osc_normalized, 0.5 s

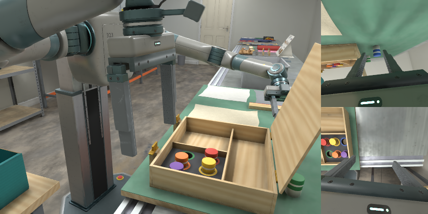R 602 -497 257, 9 0 -100, 0 -100 0, 128. L 813 141 76, 30 -76 -57, 93 37 -1, 58. Base. Camera 808 -829 447, -46 82 -35, 87 50 1

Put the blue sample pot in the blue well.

[0.001, -0.003, -0.002, 0.000, 0.000, 0.000, -1.00, 0.139, -0.299, -0.104, 0.000, 0.000, 0.000, 0.10, 0.000, 0.000, 0.000]
